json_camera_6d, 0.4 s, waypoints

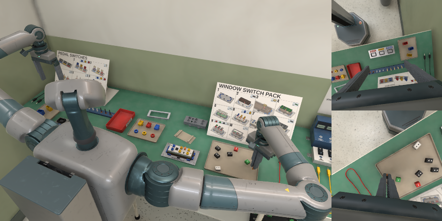R 416 256 1130, 3 77 64, -51 -54 67, 5. L -606 -163 1294, 3 77 64, -91 -25 34, 128. Base. Camera 992, -3 -77 -64
{"right": {"position": [0.416, 0.256, 1.130], "rotation": [-0.861, 0.344, -0.375, -0.508, -0.541, 0.670], "gripper": 0.005}, "left": {"position": [-0.606, -0.163, 1.294], "rotation": [-0.422, 0.589, -0.689, -0.906, -0.252, 0.339], "gripper": 0.128}, "base": [0.000, 0.000, 0.000]}

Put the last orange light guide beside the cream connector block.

{"right": {"position": [0.270, 0.205, 1.148], "rotation": [-0.676, 0.485, -0.555, -0.737, -0.421, 0.530], "gripper": 0.000}, "left": {"position": [-0.607, -0.162, 1.295], "rotation": [-0.422, 0.590, -0.688, -0.906, -0.252, 0.339], "gripper": 0.128}, "base": [0.000, 0.000, 0.000]}
